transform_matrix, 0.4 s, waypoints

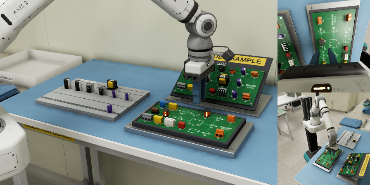R 673 -160 92, 0 0 -100, -91 -41 0, 29. Base. Camera -53 -915 553, 51 76 -39, 82 -57 -5
matrix: 0.405 -0.914 -0.005 0.673 -0.914 -0.405 0.000 -0.160 -0.002 0.004 -1.000 0.092; gripper: 0.029
base: 0.000 0.000 0.000

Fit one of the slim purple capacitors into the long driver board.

matrix: 0.393 -0.919 -0.008 0.583 -0.919 -0.394 0.002 -0.046 -0.005 0.006 -1.000 0.098
